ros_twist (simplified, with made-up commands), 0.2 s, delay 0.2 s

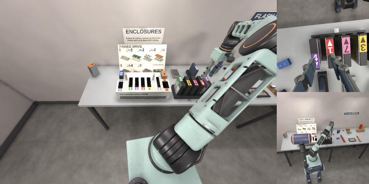R 436 -447 210, -5 0 -100, -2 100 0, 40. Base. Head -9 53. Camera -7 123 690, 60 -9 -79, -15 -99 0

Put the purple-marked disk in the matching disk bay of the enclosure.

twist: {linear: {x: -0.006, y: -0.017, z: -0.003}, angular: {x: 0.00, y: -0.02, z: -0.09}}
gripper: {position: 0.040}
cmd_vel: {linear: {x: 0.000, y: 0.000}, angular: {z: 0.00}}
head: {pan: 0.00, tilt: 0.00}
